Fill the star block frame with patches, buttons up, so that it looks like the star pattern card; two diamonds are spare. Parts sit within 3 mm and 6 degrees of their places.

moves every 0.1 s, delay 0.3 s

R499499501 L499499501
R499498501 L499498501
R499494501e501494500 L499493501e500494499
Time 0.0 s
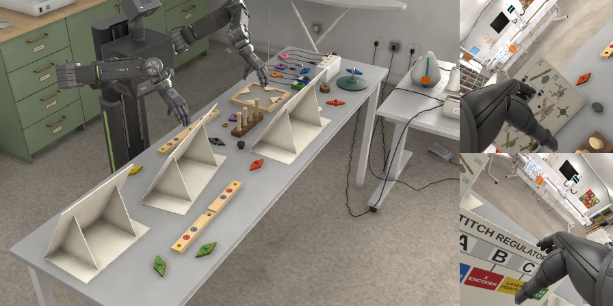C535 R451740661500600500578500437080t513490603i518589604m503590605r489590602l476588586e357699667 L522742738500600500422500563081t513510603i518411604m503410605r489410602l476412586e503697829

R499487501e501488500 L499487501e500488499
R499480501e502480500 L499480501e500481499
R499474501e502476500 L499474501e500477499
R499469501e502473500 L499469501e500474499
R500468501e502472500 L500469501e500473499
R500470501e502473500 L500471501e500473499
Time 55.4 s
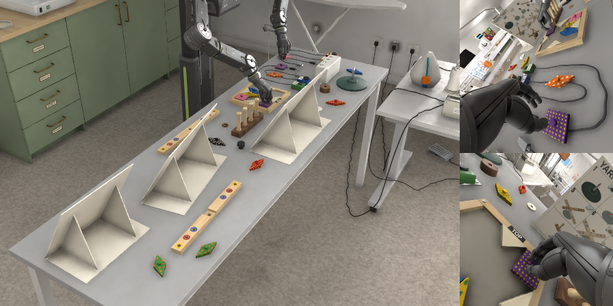C535 R539799802500600500589500454007t513529605i520548605m505550605r492535551l482534546e462711785 L566791912500600500470500595027t512481604i520441605m506441605r492466556l482467550e569707997

hold
hold
hold
hold
R499502498
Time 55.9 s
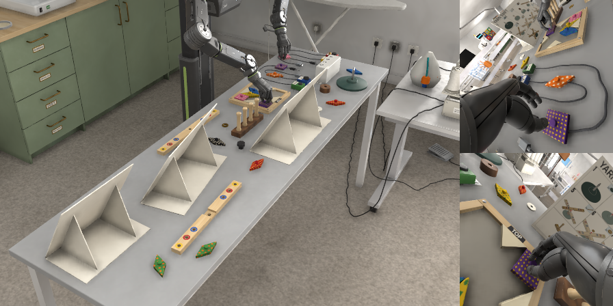C535 R538799802500600500589500454007t513529605i520548605m505550605r492535551l482534546e462711785 L566791911500600500470500595027t512481604i520441605m506441605r492466556l482467550e569707997

R499503498499501500500
R499503498
hold
hold
R499500499500500500500
hold
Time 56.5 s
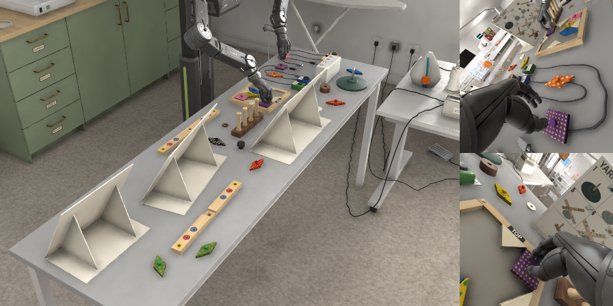C535 R539799802500600500589500454007t513529605i520548605m505550605r492535551l482534546e462712785 L566791912500600500470500595027t512481604i520441605m506441605r492466556l482467550e569707997

hold
hold
R499500500
hold
hold
hold
R499500500
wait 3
Rm500497499
Rt500503500i500499500m500499500
Rt500499500i500501500m500501500
hold
Rt500498500i500502500m500502500
Rt500498500i500503500m500502500
Rt500497500i500504500m500504500
Rt500497500i500504500m500502500
Rr500500502l500500501
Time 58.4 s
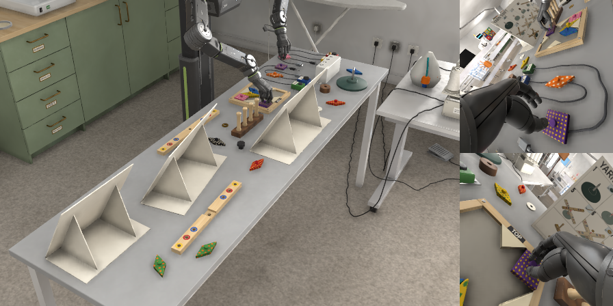C535 R539799802500600500589500454011t513527605i520549605m505551605r492535551l482534546e462712786 L566791911500600500470500595027t512481604i520441605m506441605r492466556l482467550e569707997

Ri500502500l500499502
hold
R499492500t500500499r500500502l501499502
R498481499t500501499
R499463499500496500500t500496500i500505500m500505500
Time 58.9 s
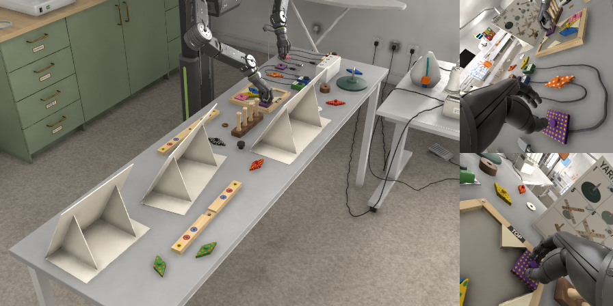C535 R539799802500600500589500454018t512524605i520554605m505554605r492535553l482533547e462712786 L566791911500600500470500595027t512481604i520441605m506441605r492466556l482467550e569707997

R499447499500492500500r500500501l500500501
R502436501500488500500t500496500
R506431503500486501500r500499501e487461491
R515432508501485501500e499463493
R525436512501485500500
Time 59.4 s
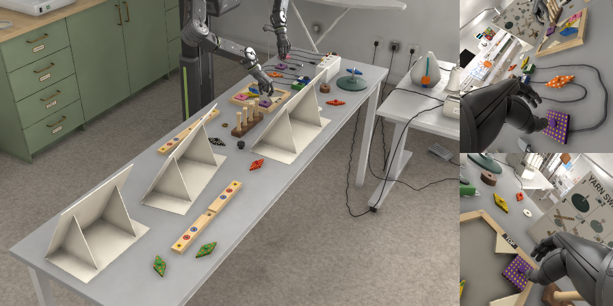C535 R539787802500600499591499458025t512521605i520559605m505558605r492534555l482532549e459706784 L566791911500600500470500595027t512481604i520441605m506441605r492466556l482467550e569707997

R537445517501485500500
R547456522500485500500
R556469526500485500500
R561481528500485500500e562490508
R563493529500485500500
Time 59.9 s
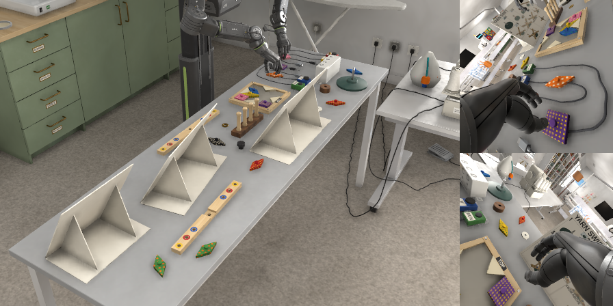C535 R548761806500600500598500478027t512520604i520559605m505559605r492534555l482532550e458693781 L566791911500600500470500595027t512481604i520441605m506441605r492466556l482467550e569707997

R564503529500485499500
R561516527500486499500
R556529525500486499500
R546543521500486499500
R536554516500486499500e541528530
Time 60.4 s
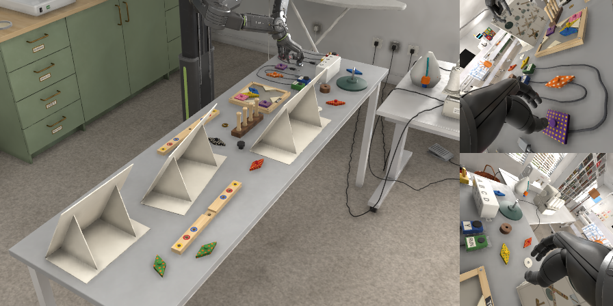C535 R574756817499600500600501500027t512520604i520559605m505559605r492534555l482532550e483689784 L566791911500600500470500595027t512481604i520441605m506441605r492466556l482467550e569707997

R523561511500486498500e531533528
R513563506500487498500
R505557502499489498500
R501547500499492499500
R499533499
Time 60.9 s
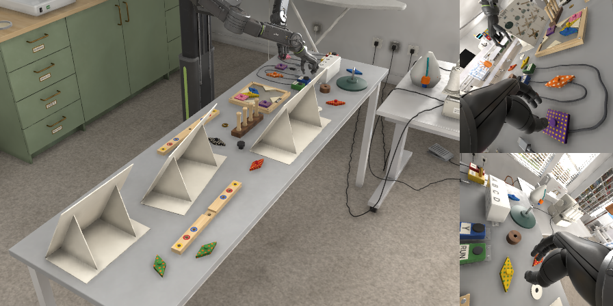C535 R592778825499600501597501523027t512519604i520559605m505559605r492534555l482532550e505701798 L566791911500600500470500595027t512481604i520441605m506441605r492466556l482467550e569707997

hold
hold
hold
R498500500
hold
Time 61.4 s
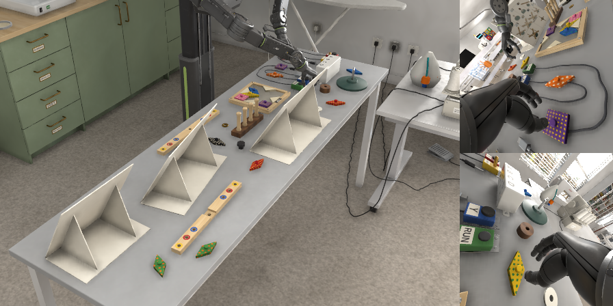C535 R592791825499600500596501529027t512519604i520559605m505559605r492534555l482532550e508710803 L566791911500600500470500595027t512481604i520441605m506441605r492466556l482467550e569707997

hold
hold
R498499501
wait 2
R498499500
hold
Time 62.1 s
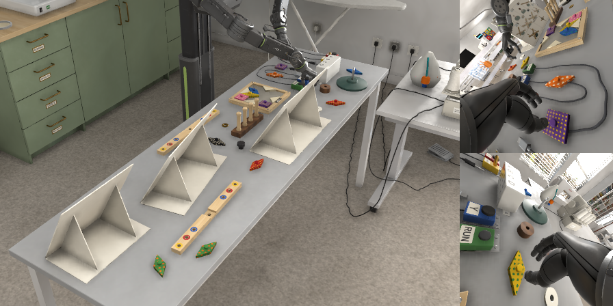C535 R592791825499600500596501529027t512519604i520559605m505559605r492534555l482532550e508710803 L566791911500600500470500595027t512481604i520441605m506441605r492466556l482467550e569707997

hold
L499506503
R498501500 L500512506
R498512501 L500519508
R499523502 L500522508
R499529503 L500523505
R499527502t500502500i500498500m500498500 L499521502t500497500i500502500m500502500
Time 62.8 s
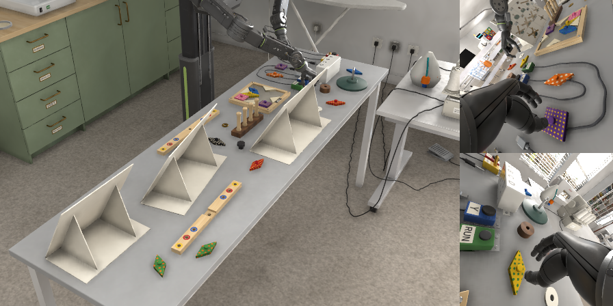C535 R592792825500600500596501529027t512519604i520559605m505559605r492534555l482532550e507710803 L566793913500600500470500595027t512481604i520441605m506441605r492466556l482467550e569708997

R498520501500500499500t500504500i500499500 L499516501t500496499i500501500m500502499r500500499
R498513500t501505500i500498500r500500498l500501499 L499511500t501495499i500501500m500503499r500500498l500500498
Rt500501500i500499500r500501500l500501500 Lt500499500m500501500r499500500l500499500
R498502500t500503499i500497499m500498499r500500499l500500499 Lt500497500i500501500m500502500r500500499l500500499
Rt500498500i500499500m500499500r500500501l500500501 Lt500498500r500499498l500500499
